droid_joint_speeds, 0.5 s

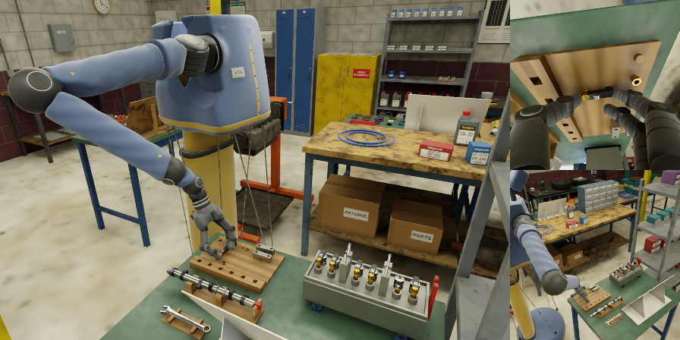R joints 64 88 -122 132 -11 -38 8, 407 -445 26, 40 9 -91, -5 100 8, 43, tips 0 -33 176, 15 40 177, -15 26 177. Torso joints 888. Camera 1124 -1098 763, -59 70 -41, 77 64 -2

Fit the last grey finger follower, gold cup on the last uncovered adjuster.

[0.18, -0.04, 0.27, 0.05, -0.58, 0.03, 0.43, 0.81, 0.000, 0.000, 0.000, 0.000, 0.000, 0.000, 0.000, 0.000, 0.000, 0.000]
